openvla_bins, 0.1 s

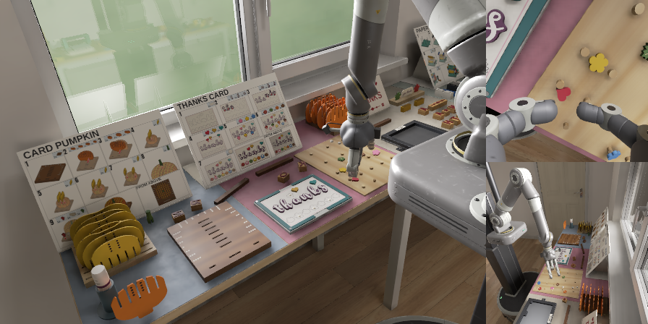R 356 22 1187, 12 83 55, 39 -55 74, 21, tips 0 -23 158, 30 122 159, 0 21 160, -30 124 157. Base. Camera 701, -10 -86 -51

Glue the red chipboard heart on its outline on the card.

128 132 130 127 122 124 40 128 128 128 128 128 128 128 128 128 128 128 128 128 128 128
